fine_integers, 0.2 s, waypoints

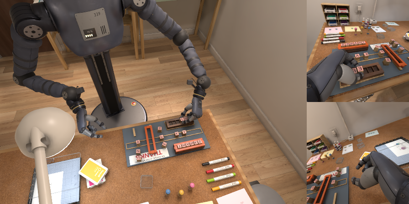R 439 -149 124, 54 61 -57, 75 -66 0, 15, tips 15 26 124, 15 67 125, 6 43 74, -10 40 66, -21 39 60. L 530 248 46, -14 -63 -77, -97 25 -3, 5, tips 16 -34 124, 15 -62 125, 7 -45 63, -10 -42 56, -22 -42 51. Base. Camera 864 -123 811, -53 30 -79, 49 87 0
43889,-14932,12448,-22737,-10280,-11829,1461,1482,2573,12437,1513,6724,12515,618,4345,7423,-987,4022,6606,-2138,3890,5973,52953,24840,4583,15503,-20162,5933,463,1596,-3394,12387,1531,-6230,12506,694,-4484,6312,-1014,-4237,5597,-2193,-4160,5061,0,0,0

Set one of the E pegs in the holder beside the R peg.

43912,-14923,12445,-22738,-10279,-11824,1428,1467,2614,12410,1483,6768,12518,611,4338,7425,-992,4022,6578,-2101,3968,5902,52949,24846,4450,15521,-20187,5916,790,1599,-3080,12395,1525,-6463,12520,692,-4487,6305,-1026,-4258,5572,-2155,-4161,5057,5,0,1
